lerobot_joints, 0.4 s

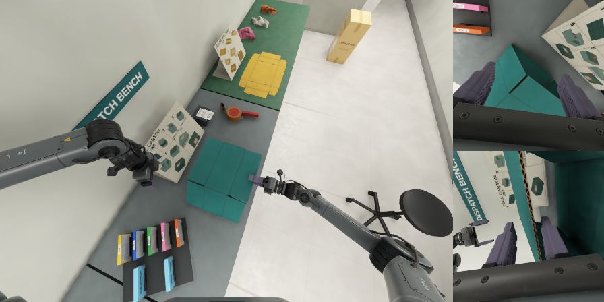R joints 18 46 -61 80 -13 36 -62, 436 -129 186, 34 92 -21, -8 -19 -98, 38. L joints 101 57 -115 117 -73 -2 68, 410 295 355, 0 0 -100, 99 16 0, 94. Torso joints 726. Base. Head 0 64. Camera 222 0 968, 44 0 -90, 0 -100 0
{"right_j1.pos": 17.6, "right_j2.pos": 45.9, "right_j3.pos": -61.1, "right_j4.pos": 80.0, "right_j5.pos": -13.1, "right_j6.pos": 36.4, "right_j7.pos": -62.1, "right_grip.pos": 41, "left_j1.pos": 100.6, "left_j2.pos": 56.7, "left_j3.pos": -114.7, "left_j4.pos": 117.2, "left_j5.pos": -73.3, "left_j6.pos": -1.7, "left_j7.pos": 68.2, "left_grip.pos": 100, "t1.pos": 725.9, "forward.pos": 0.0, "left.pos": 0.0, "turn_left.pos": 0.0, "pan.pos": -0.1, "tilt.pos": 64.2}

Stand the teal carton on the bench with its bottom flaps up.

{"right_j1.pos": 18.2, "right_j2.pos": 45.1, "right_j3.pos": -61.1, "right_j4.pos": 80.6, "right_j5.pos": -13.3, "right_j6.pos": 34.9, "right_j7.pos": -61.8, "right_grip.pos": 0, "left_j1.pos": 100.6, "left_j2.pos": 56.8, "left_j3.pos": -114.7, "left_j4.pos": 117.2, "left_j5.pos": -73.2, "left_j6.pos": -1.7, "left_j7.pos": 68.2, "left_grip.pos": 100, "t1.pos": 725.9, "forward.pos": -0.1, "left.pos": -0.1, "turn_left.pos": 0.0, "pan.pos": -0.1, "tilt.pos": 64.2}
